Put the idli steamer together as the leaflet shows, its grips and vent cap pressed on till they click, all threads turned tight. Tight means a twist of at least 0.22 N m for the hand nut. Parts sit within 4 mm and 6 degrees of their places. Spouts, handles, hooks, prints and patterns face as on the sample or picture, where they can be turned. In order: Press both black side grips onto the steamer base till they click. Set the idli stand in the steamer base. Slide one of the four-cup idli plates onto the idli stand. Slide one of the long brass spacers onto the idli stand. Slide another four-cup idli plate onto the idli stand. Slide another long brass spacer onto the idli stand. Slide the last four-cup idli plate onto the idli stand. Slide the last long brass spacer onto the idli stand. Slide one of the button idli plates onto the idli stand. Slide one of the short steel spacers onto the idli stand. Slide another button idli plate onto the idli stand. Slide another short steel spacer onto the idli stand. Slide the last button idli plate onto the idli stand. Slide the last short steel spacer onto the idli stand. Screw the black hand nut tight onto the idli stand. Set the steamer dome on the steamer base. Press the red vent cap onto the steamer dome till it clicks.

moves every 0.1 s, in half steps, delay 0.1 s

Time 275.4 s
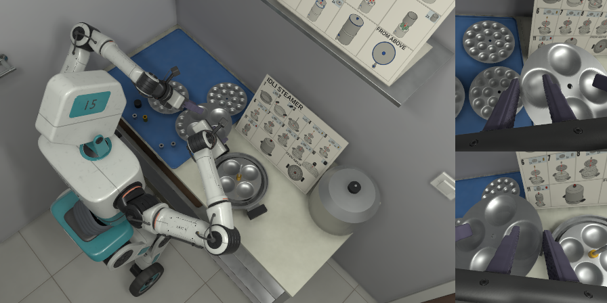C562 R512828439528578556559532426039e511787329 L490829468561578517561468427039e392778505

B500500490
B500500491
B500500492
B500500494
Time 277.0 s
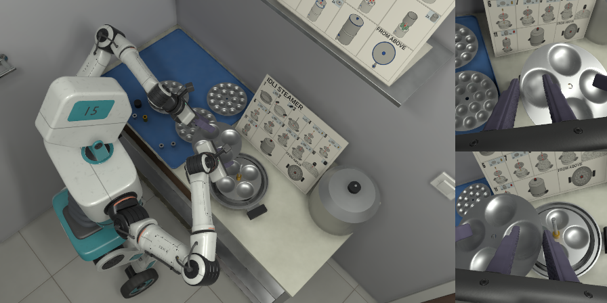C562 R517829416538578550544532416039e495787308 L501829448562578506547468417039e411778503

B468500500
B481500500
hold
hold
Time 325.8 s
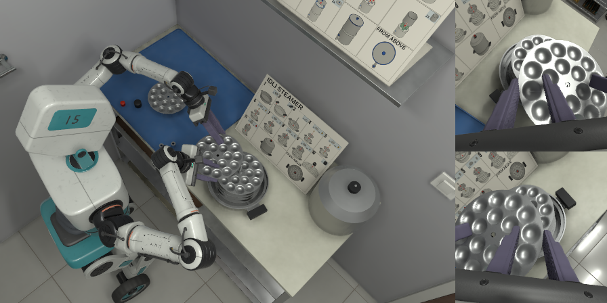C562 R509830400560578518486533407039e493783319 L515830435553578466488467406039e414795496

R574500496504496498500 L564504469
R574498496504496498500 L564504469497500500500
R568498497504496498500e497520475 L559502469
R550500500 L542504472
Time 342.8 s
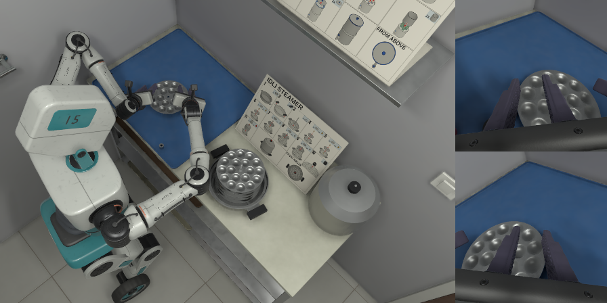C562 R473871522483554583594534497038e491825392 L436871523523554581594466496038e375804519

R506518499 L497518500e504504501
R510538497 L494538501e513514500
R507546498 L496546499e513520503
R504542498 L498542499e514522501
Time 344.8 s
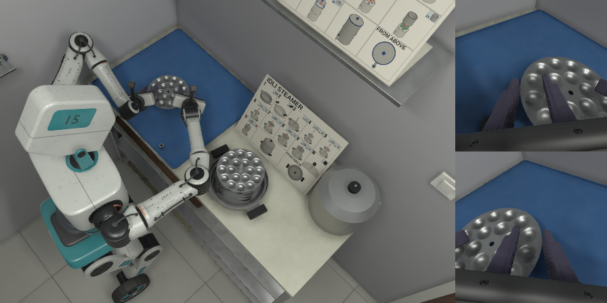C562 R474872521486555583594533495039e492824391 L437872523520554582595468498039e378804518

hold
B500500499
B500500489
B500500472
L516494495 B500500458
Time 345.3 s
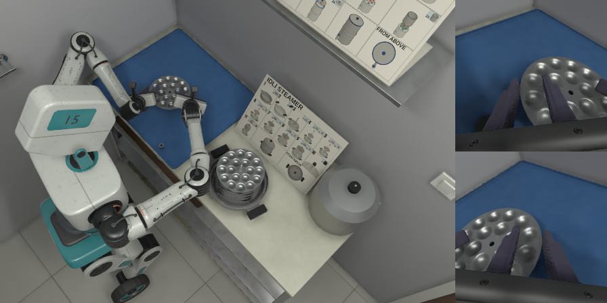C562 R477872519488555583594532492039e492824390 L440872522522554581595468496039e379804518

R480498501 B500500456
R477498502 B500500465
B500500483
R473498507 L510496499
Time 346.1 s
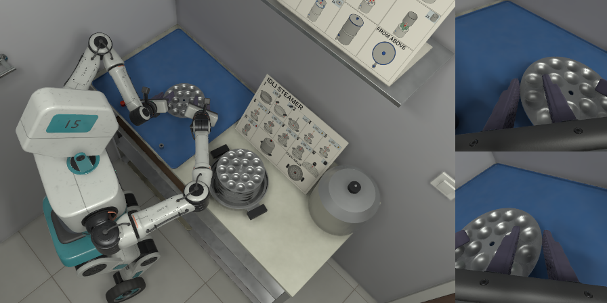C562 R492872507497554584593533482039e491824376 L455872515531554578594468485039e396804518

hold
R500486491503506504500 L539480492500514496500
R525470473503516504500 L570466486498524495500
R542456457503524504500 L591452478498534495500
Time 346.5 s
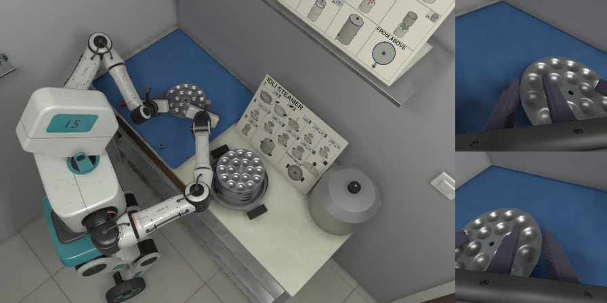C562 R495870505502554584592532477039e492822375 L459870514535554576593468480039e396803518

R549450445500530504500 L601446472500540496500e488466498
R543448435500534504500 L599440462498544495500
R537444427503534504500 L591440448498544495500
R525442420504534505500 L581440438498544495500
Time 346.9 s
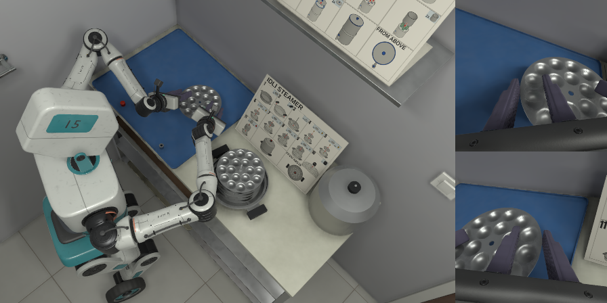C562 R511858488527554580581532451039e498811360 L479858507556555563583468454039e394796517

R514444414504534505500 L572442428498544495500e496474491
R502446411503532504500 L561442420498544495500
R492448408503532504500e502466448 L550444411497542496500
R483450408503530504500e498464451 L540448405497540496500
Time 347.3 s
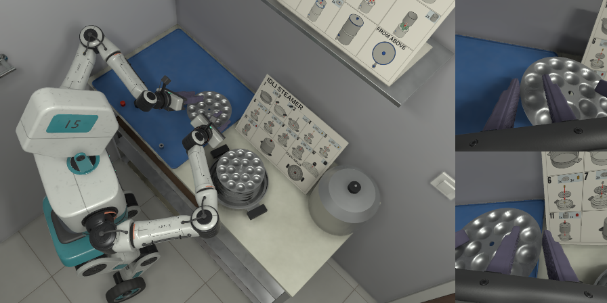C562 R516848469545554571566533432039e499808349 L490849495569555547569468436039e393792516

R477452407503526502500e495468451 L531450400497540496500
R470456407503526502500e494468453 L522452395497538496500
R465458407503524502500e490470460 L514456393497536496500
R460458408503522502500e489468459 L508458392496536495500
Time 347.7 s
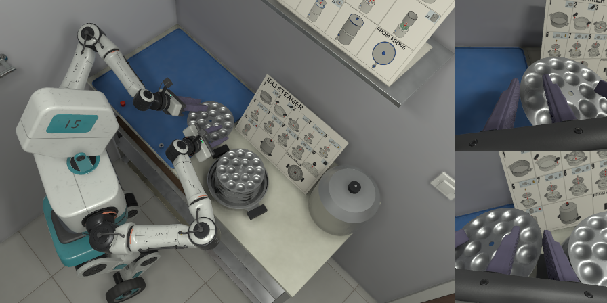C562 R514839445561554558548533419039e499800337 L495839478578555530553468421039e393787513

R457460409503522504500 L503460389495534497500
R458462416503520502500 L498462393497532498500
R461468427503518502500 L496468401497530498500e506480485
R468476450503512502500 L496476422495524497500e504484489
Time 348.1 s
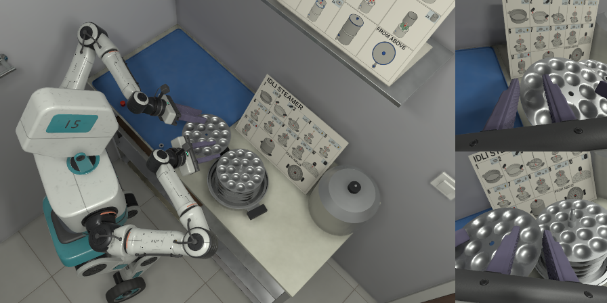C562 R507831424571554545532533411039e496794328 L494831459582555515537468412039e396782510

R478484474503506502500 L496484442495518497500
R487492495 L499490461
R491494508504498500500
R492496514
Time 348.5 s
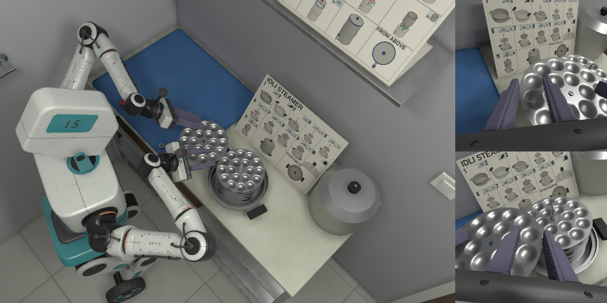C562 R504829416574555540526532409039e494790326 L494829452583554509530468410039e396779508

R494496515
hold
R509496508 L516498472
R529498498 L536500461
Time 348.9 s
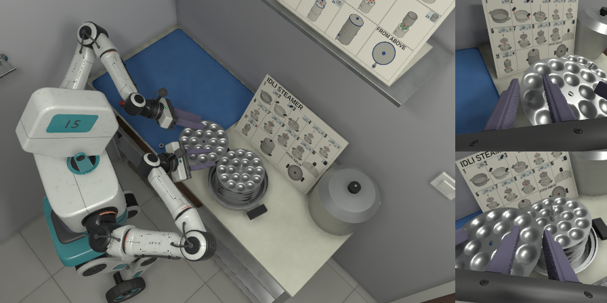C562 R504829416574555540526532409039e494790326 L494828452584554509530468410039e396779508

R545500486 L553502452
R553500484 L560500447e554496466
R555500483 L560500447e551496462
R556498481 L561500445
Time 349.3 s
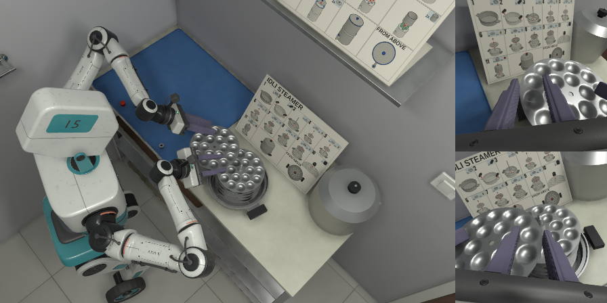C562 R515829410574555540525532409039e493795315 L505829446583554509530468410039e406778502

R556498481e483524445 L563500446
R556500481e482520451 L563498446
R555498483 L563500446
R554500482 L560500447497508498500
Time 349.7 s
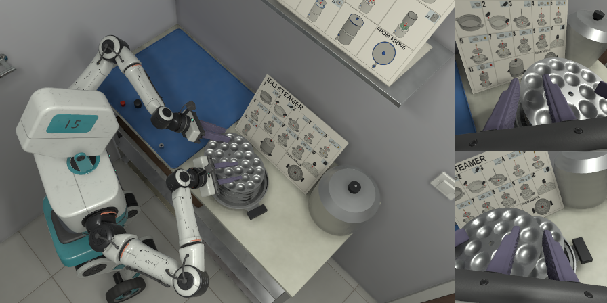C562 R530830402574555540525532409039e489802301 L521830438583554509530468410039e420779491

R544500488 L551500451
R531500494 L537500459
R516502504 L521504466
R503508511 L509510473
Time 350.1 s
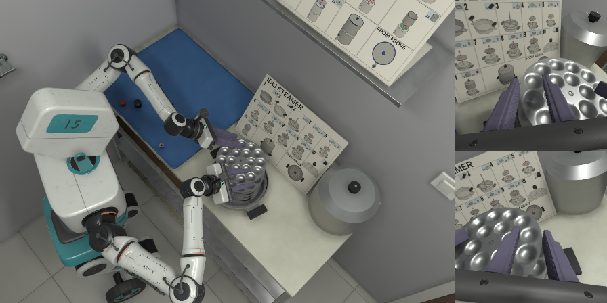C562 R539831398574555540525532409039e487805297 L529830434583554508530468410039e425781486

R495512513 L502514476
R492514514 L499514477e504504497
R494512515 L498512478
R494508515 L498508478
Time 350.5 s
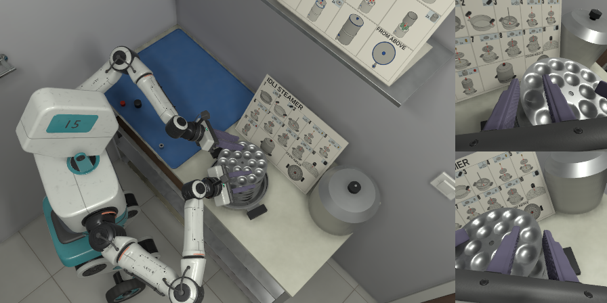C562 R539834397574554540525532409039e487807296 L530834433584554508530468410039e426782485

R493506517 L500508479
R491506516 L500508479
R491506516 L500508479
hold
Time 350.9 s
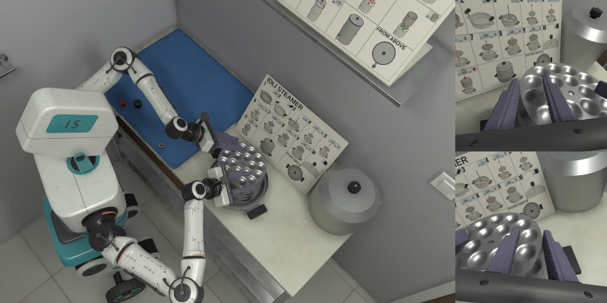C562 R539835397574554540525532409039e487807296 L530835433584554508529468410039e427783485

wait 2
L499498481
L497498480
L497500480
R492502514 L499502481
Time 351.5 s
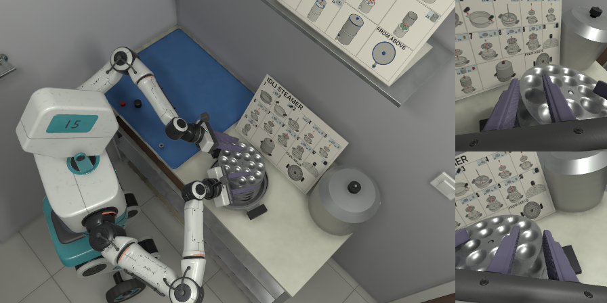C562 R539836397574554540525533409039e487808296 L529836433584554508529467410039e427784485

R492504514 L499504481
L499506481
R495500513
hold
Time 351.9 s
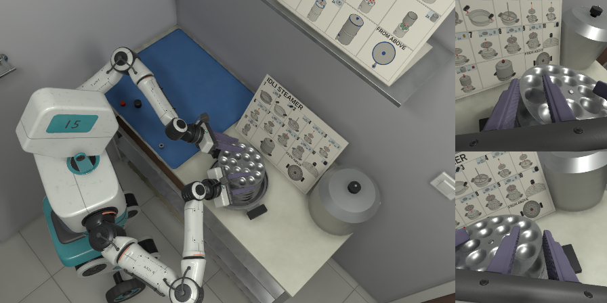C562 R539837397574555540525533409039e487808296 L529837433584554508529467410039e427784485

hold
hold
R494512515 L501516482
R494528515 L501530482
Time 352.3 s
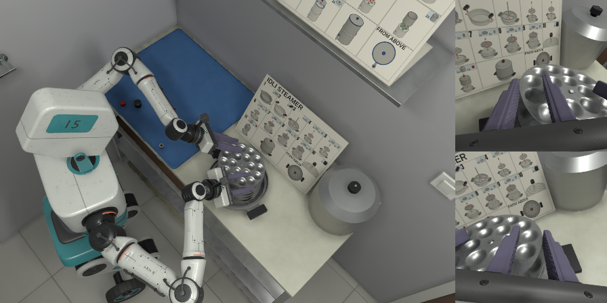C562 R539838397574554540525533409039e487809295 L529838433584554508529467410039e428785485

R495530513 L499532481
R495518513 L499522481
R495510509e497498496 L497514485
R497504505 L496508491
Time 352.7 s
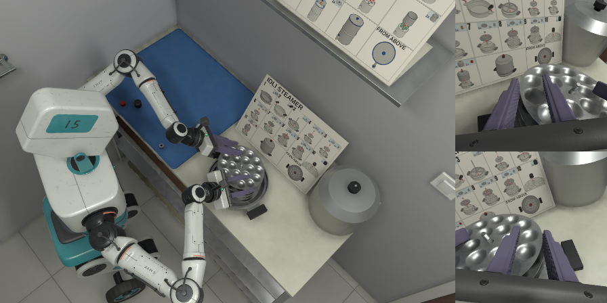C562 R539844397574554540526533409038e487810295 L529843433584554507529467410039e429788486

R498498499 L495502497e493496508
R500498496 L495502504e491494508
R501498489 L495502509
R502500488 L495500513
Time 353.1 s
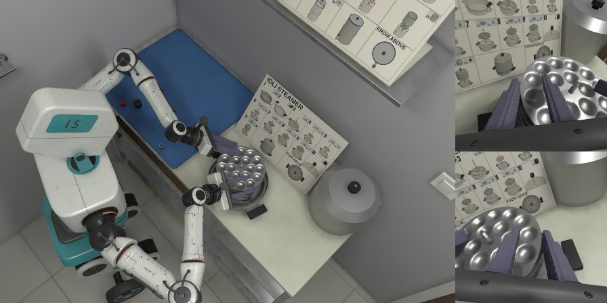C562 R539844397573554542527534410038e486810293 L529844433584554505527466410038e428787487

R502500492
hold
hold
hold
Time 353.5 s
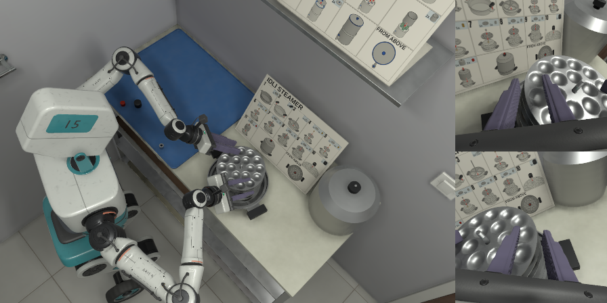C562 R539844395573554542527534410038e484811292 L528844435584554505527466410038e427787488

hold
R501476494 L498478508
R504456489 L493458512500500500494
R503458490 L484464512499498502500
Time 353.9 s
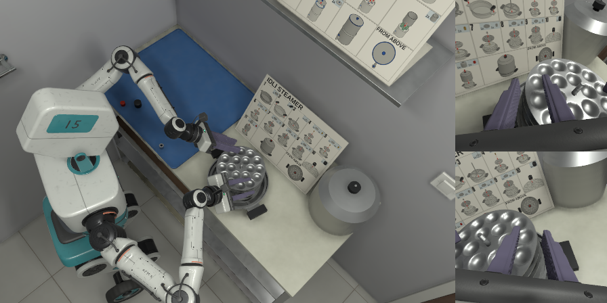C562 R540840394573554542527534410038e484811291 L528840436584554505527466410038e426787489

R502472492 L477484512500496504500
R502486497 L467504514501494507500
L455520514500490512500e486484504
R500498500 L436534519499486518500e485482503
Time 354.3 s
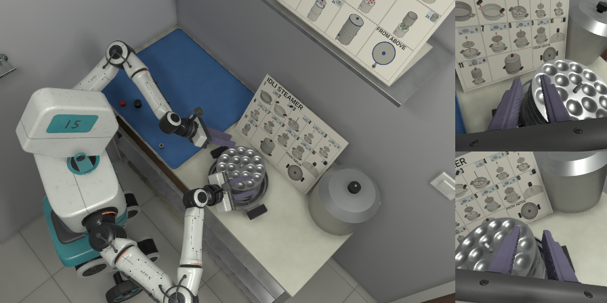C562 R540835393573554542527534410038e483809290 L521838438582557508532467411032e422783491

L417544525499484522500e482486508
R500500500 L406552525500482525500
L402552527500480525500
L403552526501480523500
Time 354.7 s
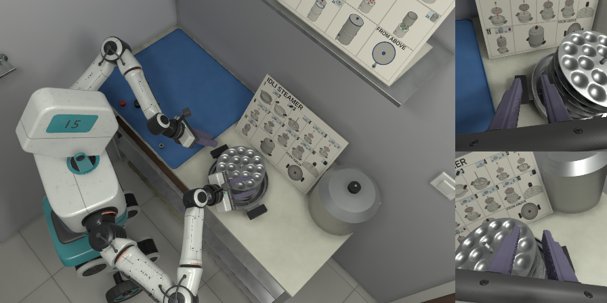C562 R540835393573554542527534410038e483809290 L500849444568571518550474417032e417780494

L402552527500480525500e487494507
L402554527500480525500e490494506
L400552526500480525500e492500507
L400552526500480525500e492504509
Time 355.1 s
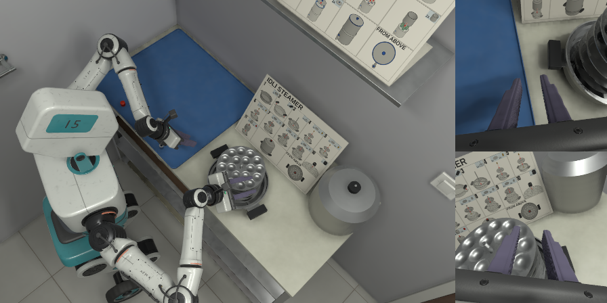C562 R540835393573554542527534410038e483809290 L478861450551582527565484426032e415780496

L401550525500480525500
L407548523500482525500
L418542520501484523500
L437532515500488516500
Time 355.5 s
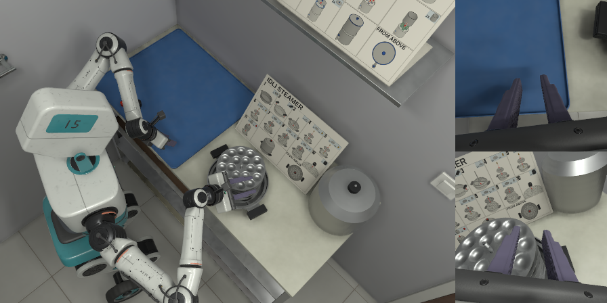C562 R540835393573554542527534410038e483809290 L458871455532589532576496435032e413782499

L457522510500492512500
L481510505
L495502502
hold
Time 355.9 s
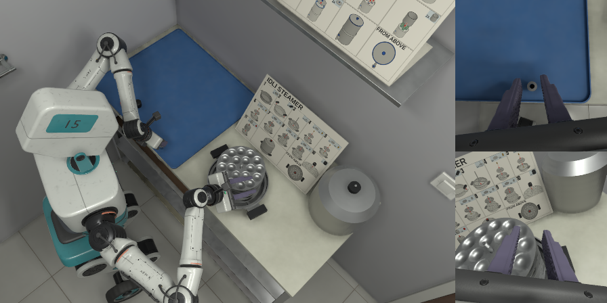C562 R540835393573554542527534410038e483809290 L452874457526591533578500438032e413783499

hold
L500518500
L500534500e516512495
L500542500e520516493
L500540500
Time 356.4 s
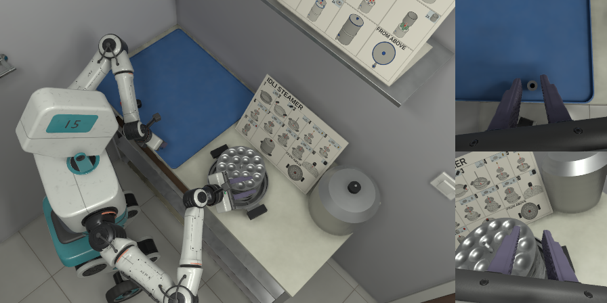C562 R540835393573554542527534410038e483809290 L452878457526591533579500438032e415784499

L500532500
L500520500
L501510498
hold
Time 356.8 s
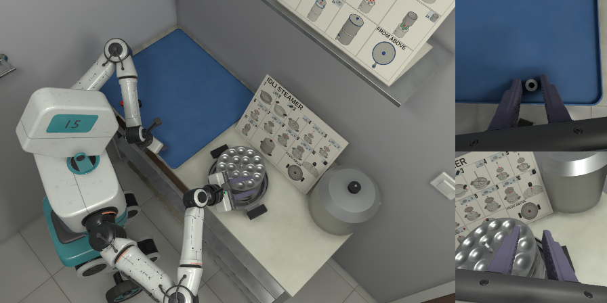C562 R540835393573554542527534410038e483809290 L452885457526591533578500438032e418788498

L500500500
L499500502500498500468
hold
L500500500
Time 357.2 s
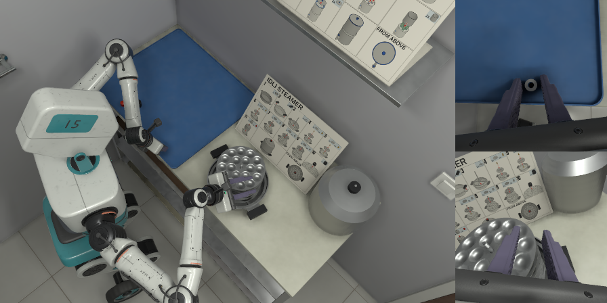C562 R540835393573554542527534410038e483809290 L452885457526591534579500439032e419788498

hold
hold
hold
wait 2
L500474500
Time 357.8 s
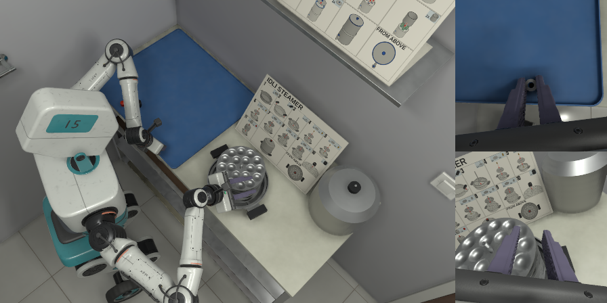C562 R540835393573554542527534410038e483809290 L452885457526591534579500439017e419788498

L503448499500502500500
L507446495500504500500
L518456492500508500500
L535460483500518500500e490480494
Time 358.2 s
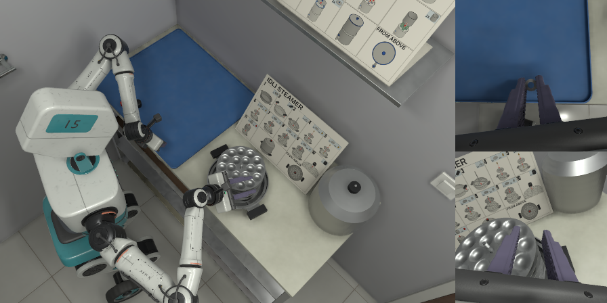C562 R540835393573554542527534410038e483809290 L453876456527591533577500437017e415784499

L550458476500528500500e493482492
L561456470500534500500e498486492
L564454467500536500500
L567450467499538497500
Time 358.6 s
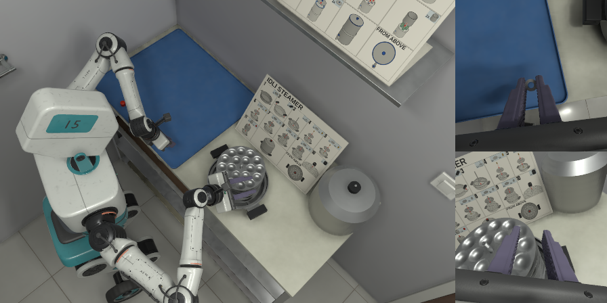C562 R540835393573554542527534410038e483809290 L465866450532591526562501422017e414780497

L568448465499538497500
L567448467500538500500
L568448465500538500500
L566450464501536498500
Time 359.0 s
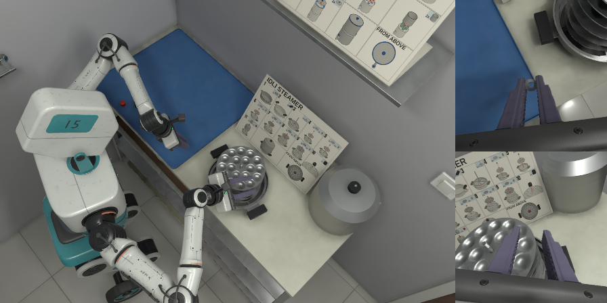C562 R540835393573554542527534410038e483809290 L480855443539591516537500407017e415780496

L565450466499536497500
L565452466498538499500
L565454466500538500500
L564458465501538498500
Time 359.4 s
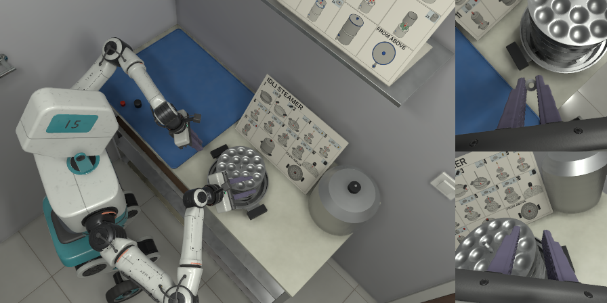C562 R540835393573554542527534410038e483809290 L494844435541591504509500400017e419781492

L564462465501538498500
L564466465499538497500
L564470465499538497500
L564476465501536498500
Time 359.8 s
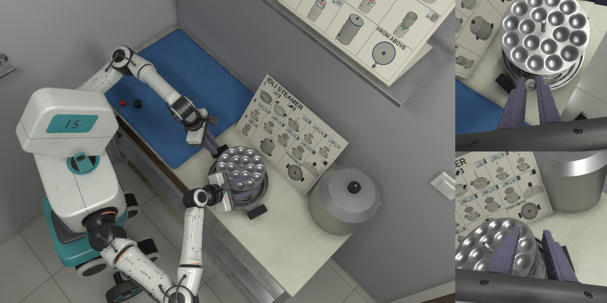C562 R540835393573554542527534410038e483809290 L510835426541591490477500403017e429785483

L563484466501536498500
L559490469499534497500
L552494472499530497500
L539496480501522498500
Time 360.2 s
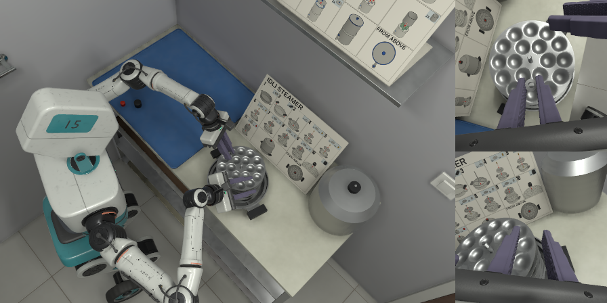C562 R540835393573554542527534410038e483809290 L522832420537591481455500411017e435788475

L525498489501514498500
L512498495
L503500499500502500500
L500500500
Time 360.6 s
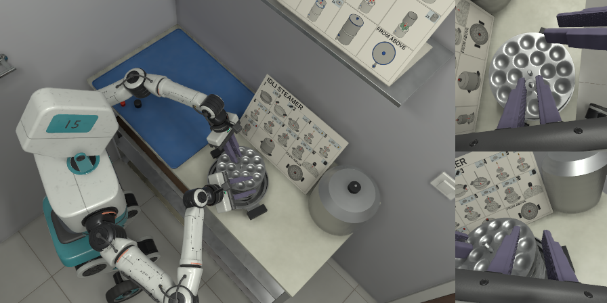C562 R540835393573554542527534410038e483809290 L526832417536591478447500415017e439791467

hold
L503500499
L514502492
L527504485
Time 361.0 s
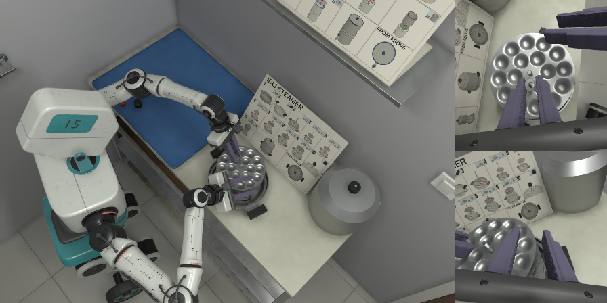C562 R540835393573554542527534410038e483809290 L527832417536591478447500415017e439791467

L527506485
L520504488
L512506495
L504508497
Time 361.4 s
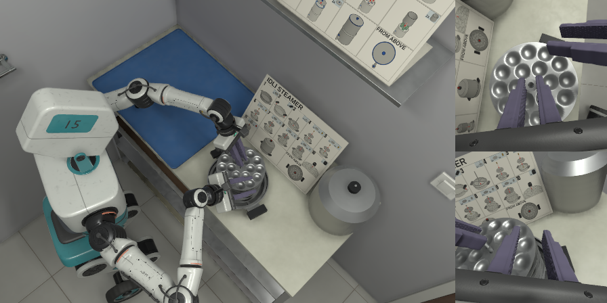C562 R540835393573554542527534410038e483809290 L532833414535591478447500415017e442793457

L502510501
L499510502
L500510500
L500508500
